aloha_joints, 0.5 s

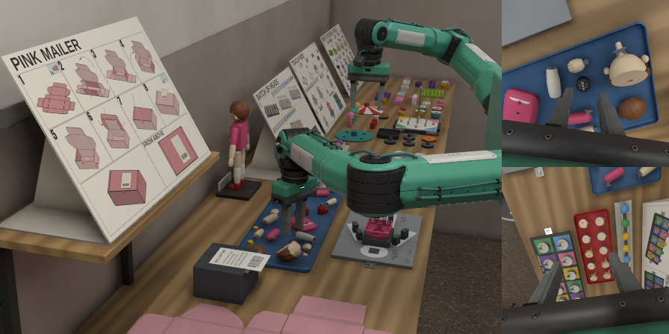R joints 129 75 -109 121 108 -102 -34, 436 -387 254, -1 0 -100, 98 -18 -1, 64. L joints 89 23 -95 90 89 -85 28, 612 54 63, 0 0 -100, 63 77 0, 34. Torso joints 554. Base. Camera 538 1589 773, 11 -93 -34, -99 -12 1
[1.558, 0.397, -1.658, 1.567, 1.558, -1.480, 0.485, 0.31, 2.253, 1.309, -1.899, 2.109, 1.890, -1.775, -0.587, 0.58, 0.554, 0.000, 0.000, 0.000]

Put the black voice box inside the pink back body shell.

[1.541, 0.395, -1.664, 1.569, 1.542, -1.467, 0.491, 0.31, 2.252, 1.308, -1.898, 2.110, 1.890, -1.775, -0.586, 0.58, 0.554, 0.000, 0.000, 0.000]
